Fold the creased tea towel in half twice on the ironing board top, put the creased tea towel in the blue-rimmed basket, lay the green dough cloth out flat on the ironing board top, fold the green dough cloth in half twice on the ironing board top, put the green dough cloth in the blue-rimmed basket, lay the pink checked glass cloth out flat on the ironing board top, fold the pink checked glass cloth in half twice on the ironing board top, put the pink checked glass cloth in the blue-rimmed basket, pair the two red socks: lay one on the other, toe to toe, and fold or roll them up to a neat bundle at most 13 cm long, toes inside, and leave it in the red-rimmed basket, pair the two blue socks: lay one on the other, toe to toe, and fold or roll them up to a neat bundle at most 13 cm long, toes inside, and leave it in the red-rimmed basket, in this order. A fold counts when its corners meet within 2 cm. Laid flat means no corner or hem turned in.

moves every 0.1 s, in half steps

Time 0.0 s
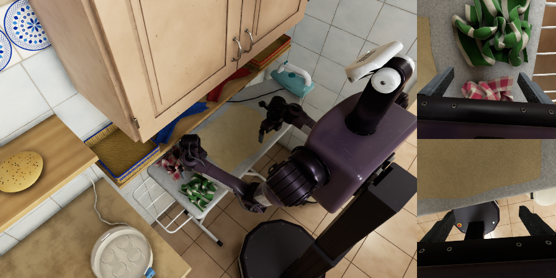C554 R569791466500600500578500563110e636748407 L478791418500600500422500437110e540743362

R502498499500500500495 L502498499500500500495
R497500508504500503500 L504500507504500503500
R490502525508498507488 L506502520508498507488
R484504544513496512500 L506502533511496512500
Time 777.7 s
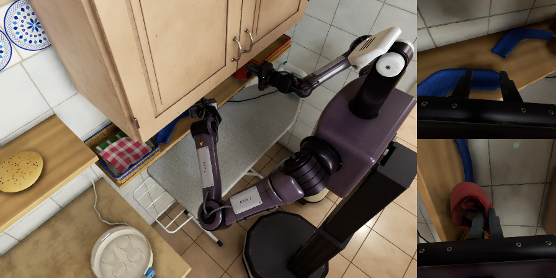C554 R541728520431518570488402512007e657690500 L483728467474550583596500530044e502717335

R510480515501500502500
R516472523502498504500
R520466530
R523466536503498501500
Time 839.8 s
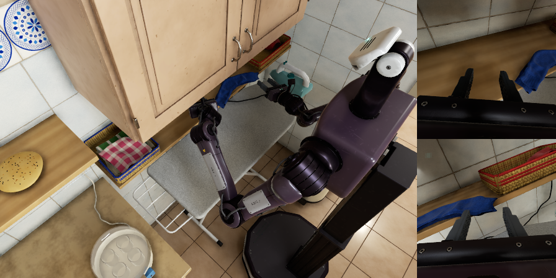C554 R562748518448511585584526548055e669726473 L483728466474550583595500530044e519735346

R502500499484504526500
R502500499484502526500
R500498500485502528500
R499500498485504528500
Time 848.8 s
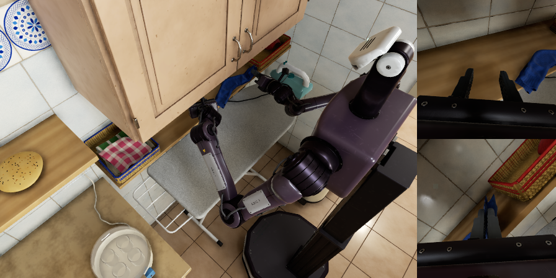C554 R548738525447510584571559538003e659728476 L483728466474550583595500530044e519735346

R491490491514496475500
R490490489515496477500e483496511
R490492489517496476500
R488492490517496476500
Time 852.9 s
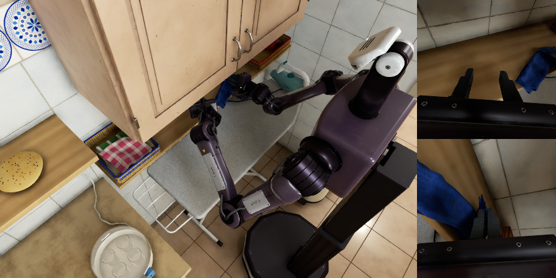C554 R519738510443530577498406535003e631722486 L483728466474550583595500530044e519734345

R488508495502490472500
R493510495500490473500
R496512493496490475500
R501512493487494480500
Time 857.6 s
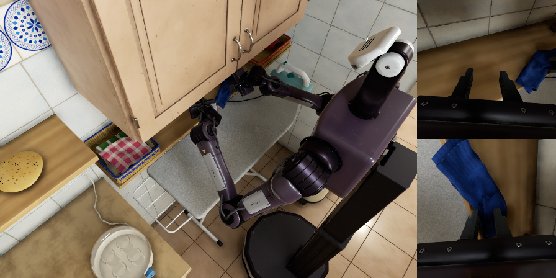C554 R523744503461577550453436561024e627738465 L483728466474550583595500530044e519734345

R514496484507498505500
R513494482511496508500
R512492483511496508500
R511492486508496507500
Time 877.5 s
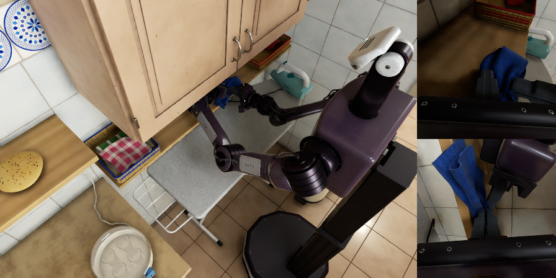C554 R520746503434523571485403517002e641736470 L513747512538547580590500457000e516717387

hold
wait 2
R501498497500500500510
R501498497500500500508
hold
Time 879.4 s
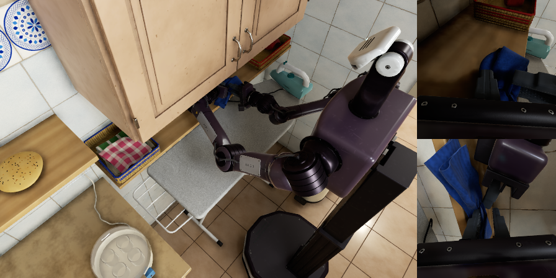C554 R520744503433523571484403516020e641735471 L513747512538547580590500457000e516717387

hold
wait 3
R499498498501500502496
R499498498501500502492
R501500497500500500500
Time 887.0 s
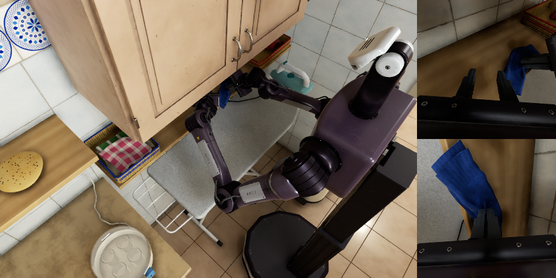C554 R518746503454574549449433554003e625740461 L492730481498550587600500502035e516731357

hold
hold
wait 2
R503498501
hold
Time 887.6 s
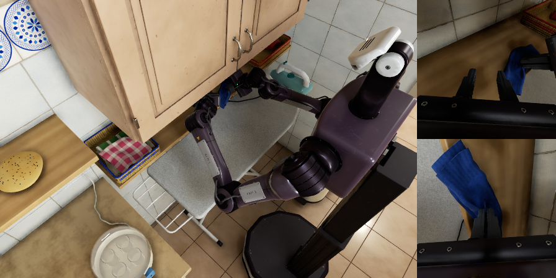C554 R518745503454574549449433554003e625740461 L492730481498550587600500502035e516731357

hold
hold
R502498499500500500510
R502498499500500500507
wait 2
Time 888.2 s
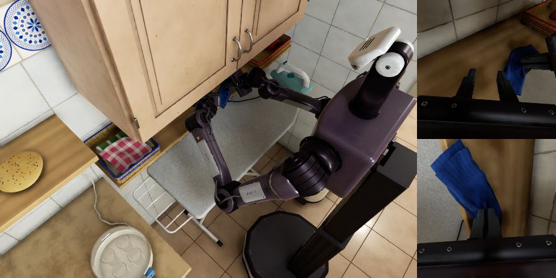C554 R518745503454574549449433554009e625740461 L492730481498550587600500502035e516731357

R502500499498500501505
R502498499
R500496500500500500511
R500494500
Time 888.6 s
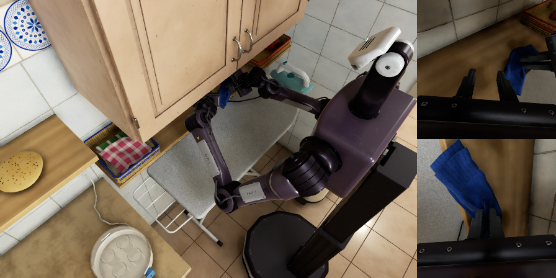C554 R518745504454574549449433554009e625740460 L492730481498550587600500502035e516731357

R501494502500500500515
R499494503
R498496501
R500496500
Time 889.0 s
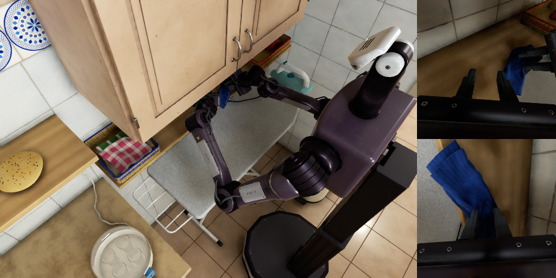C554 R518744504454574549449433554024e624740460 L492730481498550587600500502035e516731357

R501494502
R501494502
hold
hold
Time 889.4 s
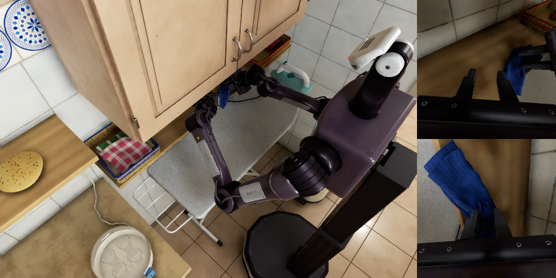C554 R517744505454574549449433554024e623739461 L492730481498550587600500502035e516731357

R508500494498500496500
R515500486495500496500
R519500484496500497500
R520500483
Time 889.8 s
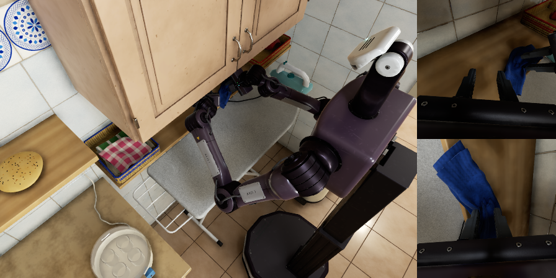C554 R519744503456576547448435556024e624740460 L492730481498550587600500502035e516731357

R520498483504500503500
R516496483505498506506
R514494484509496509500
R514494484513496512510
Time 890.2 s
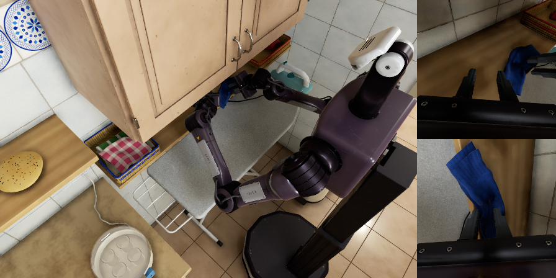C554 R523744499452572549449431552024e631740462 L492730481498550587600500502035e516731357

R512492485514498513500
R512492485511498512500
hold
R503498496503498501500
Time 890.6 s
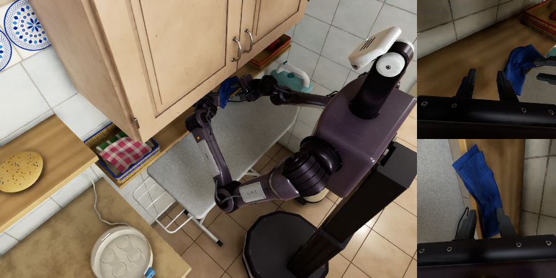C554 R525742496446564554455424546034e639738467 L493730481498550587600500502035e516731357

R501498497
hold
hold
hold
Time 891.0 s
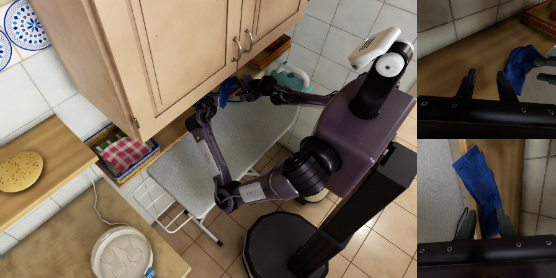C554 R525742496445564554454423545034e639738467 L492730481498550587600500502035e516731357

R504500491505498506504
R503502485510494511510
R503504480513492516500
R502506477514490518514
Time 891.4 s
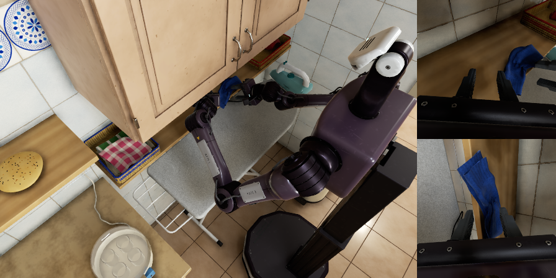C554 R525743493437554556460416537050e644735471 L492730481498550587600500502035e516731357

R499506476516488519500
R496508475516490519506
R496510475516490519500
R494512476514490520505
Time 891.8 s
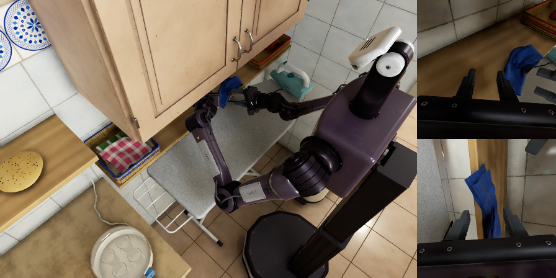C554 R524745488426538556470407523062e649732474 L492730481498550587600500502035e516731357

R494516476514490520500
R492518475514490520508
R487520475515490521500
R484520477513490520500
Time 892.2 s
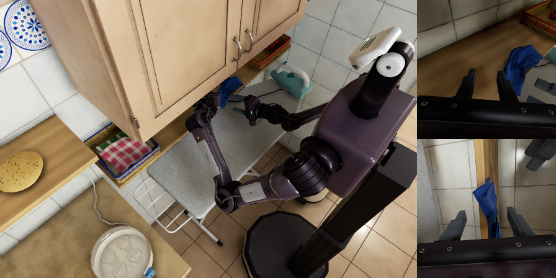C554 R521750483417519553484402510070e651734472 L493730481498550587600500502035e516731357

R480516488511490517500
R477512498508492512500
R485508501504494507500
hold
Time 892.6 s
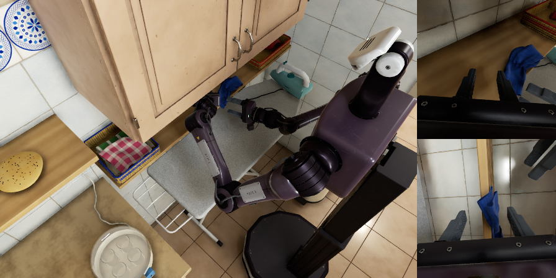C554 R517753483413510549491401505070e649735471 L492730481498550587600500502035e516731357

hold
hold
hold
R496498502
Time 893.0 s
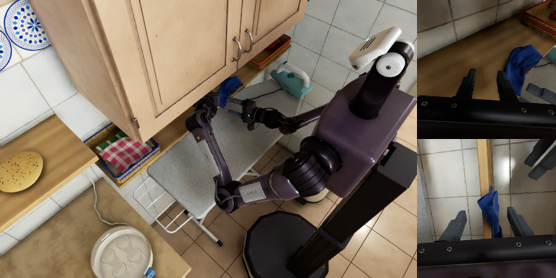C554 R517753483413510549491401505070e649735471 L493730481498550587600500502035e516731357

R492498506
R490498507
R489496510
R489494510
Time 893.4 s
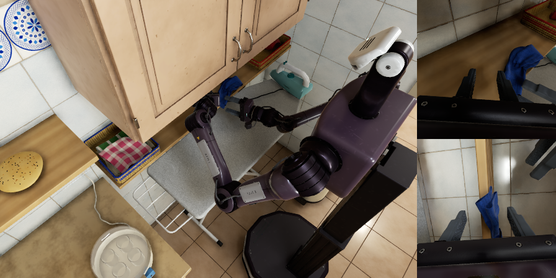C554 R515752485413510549491401505070e647735471 L492730481498550587600500502035e516731357

R489494510500500500496
R490494507
R492492506500500500484
R500488500
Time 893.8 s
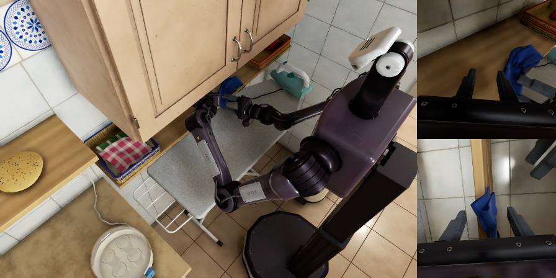C554 R512751487414510549491401505069e645734472 L492730481498550587600500502035e516731357

R506484495500500500472
R508484494
R506484495500500500486
R505484497
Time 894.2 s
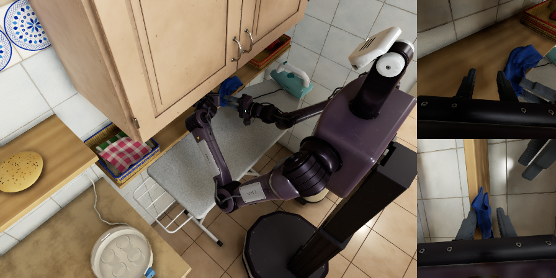C554 R513748486413511549491401506034e646734472 L493730481498550587600500502035e516731357

R502486499
hold
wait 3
R504498498500500500494
hold
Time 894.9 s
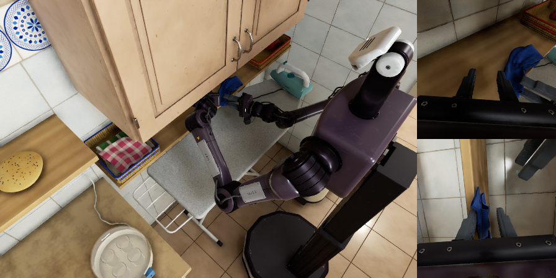C554 R513746486413511549491401505034e647734473 L492730481498550587600500502035e516731357

hold
hold
hold
hold
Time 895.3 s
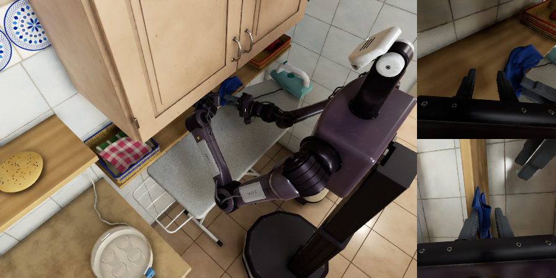C554 R513747486413511549491401506028e647734473 L492730481498550587600500502035e516731357

R501500497500500500495
R501502497
R504504498501500502495
R504504498
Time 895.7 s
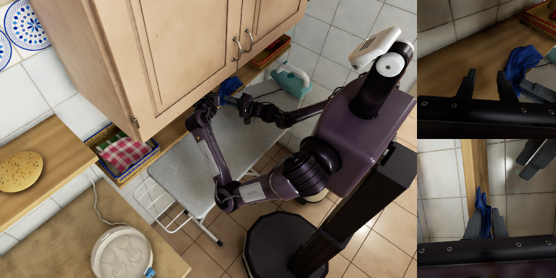C554 R514747486413510549491401505018e647734473 L492730481498550587600500502035e516731357

R503504496500500500495
R501504497
R502504499500500500496
R504504498
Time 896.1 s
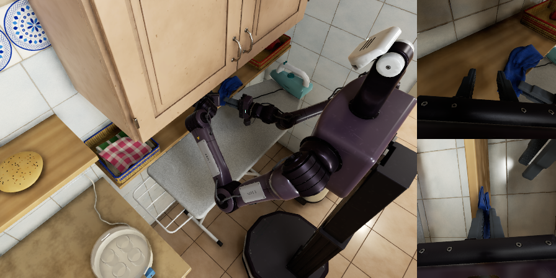C554 R514748486413510549491401505009e647734472 L492730481498550587600500502035e516731357

R504504498500500500491
R502504499
R501504497
R503504496
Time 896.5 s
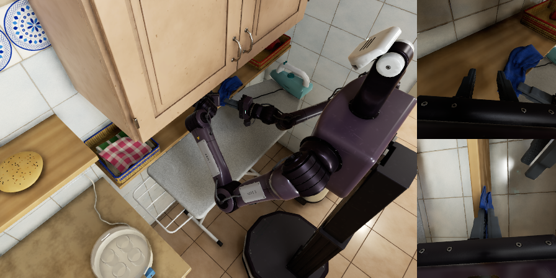C554 R514750486413510549491401505003e647734472 L492730481498550587600500502035e516731357

hold
hold
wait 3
R502496499498500501500
R502492499493502504500
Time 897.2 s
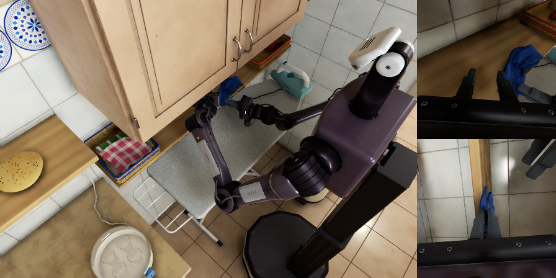C554 R514750486413511549491401506003e647734472 L492730481498550587600500502035e516731357

R504490498490502507500
R504490498490502507500
R504488500488502506500
R502486499484502508500
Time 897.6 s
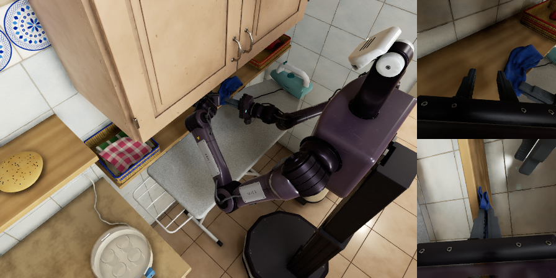C554 R514748486414510550496401515003e647735471 L492730481498550587600500502035e516731357

R502486499483502511500
R504484500483502511500
R505484502480502513500
R505486502478502514500
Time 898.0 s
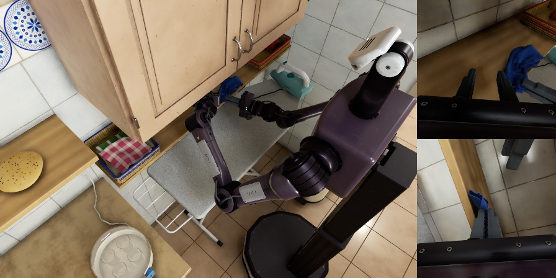C554 R515745487414510549505404529003e648735470 L492730481498550587600500502035e516731357

R505486502478502514500
R504486503477502512500
R503488505477504512500
R505490504476504514500
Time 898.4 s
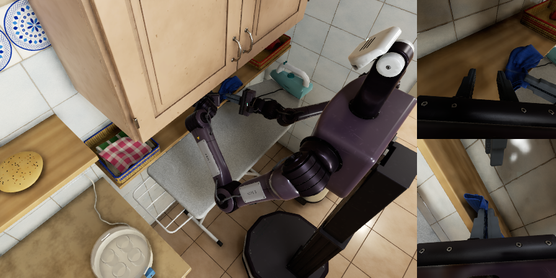C554 R515742488414511549515412545003e650736469 L492730481498550587600500502035e516731357

R505488506476502514500
R505488506478502514500
R505490506478502514500e501500502
R505490504476502514500e501500502
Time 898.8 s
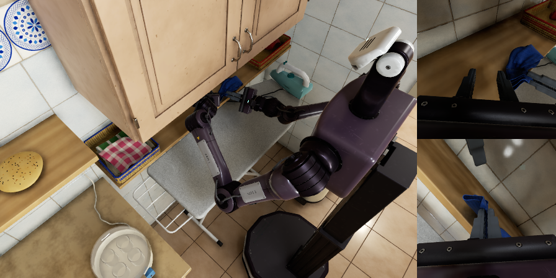C554 R516740489413510549525423559003e651736468 L492730481498550587600500502035e516731357

R504488507476504514500
R506490508477504512500
R506490508477502512500
R506490508478502514500
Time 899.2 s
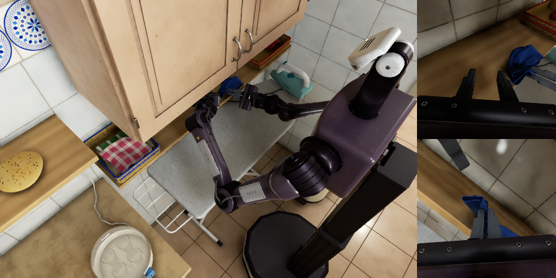C554 R516738491414511549533439572003e652736468 L492730481498550587600500502035e516731357

R506492508478502514500
R505492509476502514500
R505492511476504514500
R506494508478504514500
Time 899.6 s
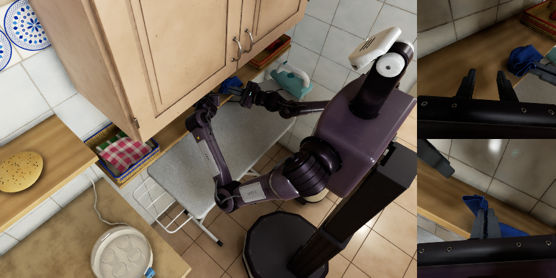C554 R517737494414510549541456580003e654737466 L492730481498550587600500502035e516731357

R506494508478502514500
R507492510478502514500
R508494512477502512500
R508496512475504513500
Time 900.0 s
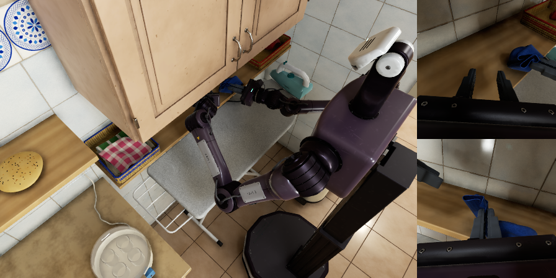C554 R519736497413510549546475586003e655737465 L492730481498550587600500502035e516731357

R508496512476504514500
R507494510478502514500
R507496510478502514500
R508498512478502514500
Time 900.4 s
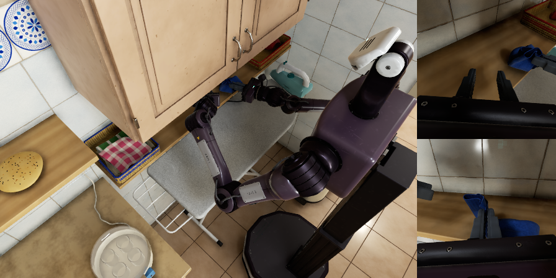C554 R520735499414510549549496587003e656738463 L492730481498550587600500502035e516731357

R508498512478504514500e500500500
R507498510479504511500e497500499
R503498505486502507500
R502498499
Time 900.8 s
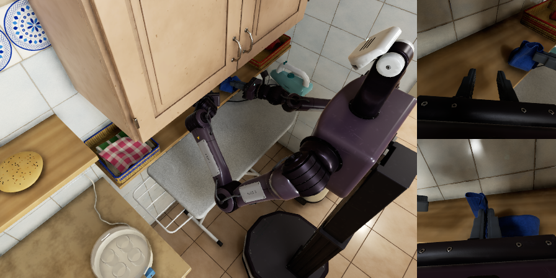C554 R521735502414511549551513585003e657738462 L492730481498550587600500502035e516731357

hold
hold
hold
R505498504489502505500
R507498510480504510500
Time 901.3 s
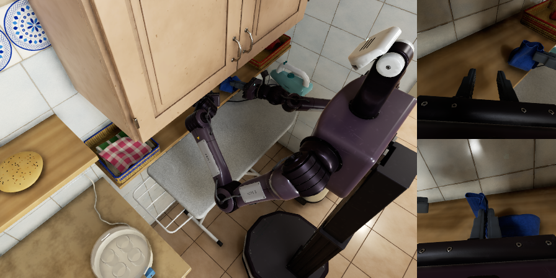C554 R521735502414511550551517584003e657738462 L492730481498550587600500502035e516731357

R507498510477504512500
R506498508476504514500
R505498511476504514500
R507498510477504512500
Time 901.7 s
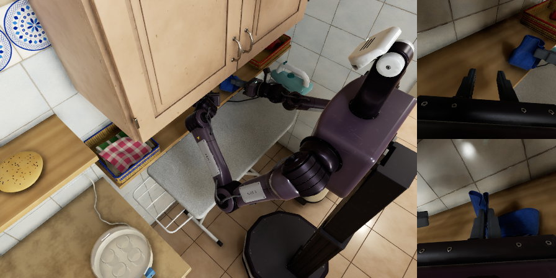C554 R522735505414511550551537578003e657739459 L492730481498550587600500502035e516731357

R507500510477504512500
R507500510477504512500
R506498508477504512500
R506498508476504510500
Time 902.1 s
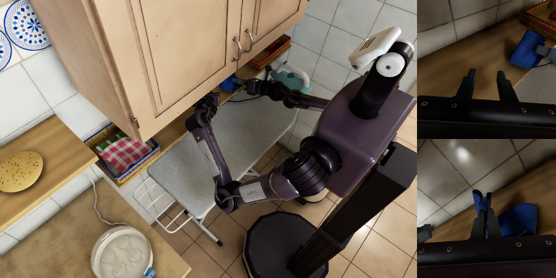C554 R523735508415513551549555568003e657740457 L492730481498550587600500502035e516731357

R506500508475504508500
R506500508476504510500
R506500508474504511500
R507502505474504511500e494502496
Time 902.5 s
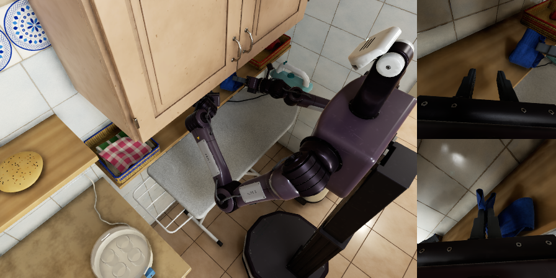C554 R524735510415517551546570554003e656741455 L492730481498550587600500502035e516731357

R507500505476506510500
R506500508475506508500
R505500509475504508500
R505502506476504510500
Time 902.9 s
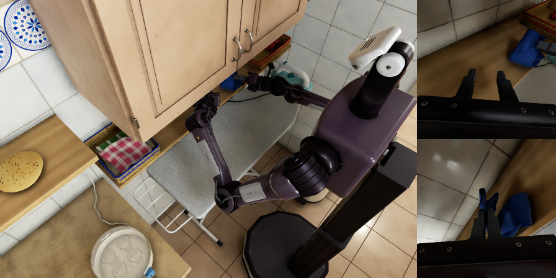C554 R525736512416520550542582538003e655742453 L492730481498550587600500502035e516731357

R505502506476506510500
R505502506475508508500
R504502507476508506500
R504502507476508506500
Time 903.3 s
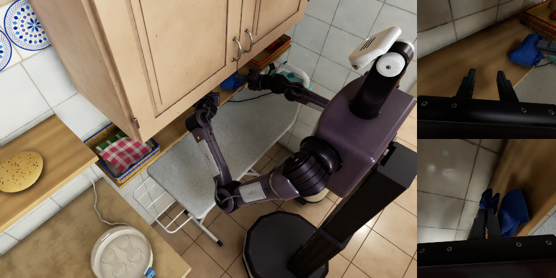C554 R526737514417525551539590519003e653744450 L492730481498550587600500502035e516731357

R505502506474508506500
R505502506475508508500
R506504504476508506500
R508504503476508501500
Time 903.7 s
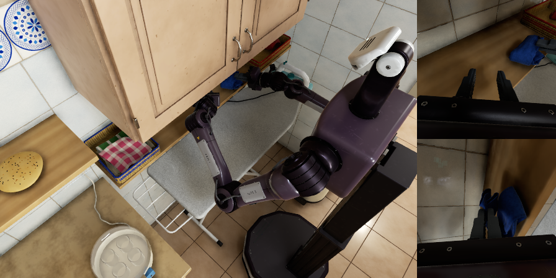C554 R527738515419531550535594499003e649745448 L492730481498550587600500502035e516731357

R507504501477508494500e479502506
R506504499477508489500
R508506498477508489500
R508506498478508489500
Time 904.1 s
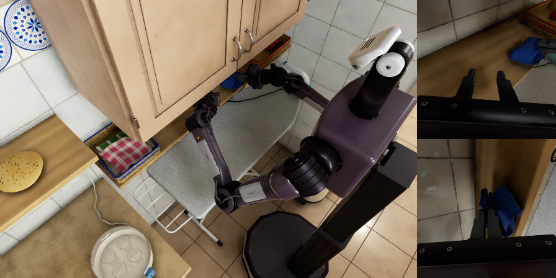C554 R528739516424544548539590480003e644745448 L492730481498550587600500502035e516731357

R507504496482504487500
R507504496486502485500
R506506495487502484500
R504504495489502483500
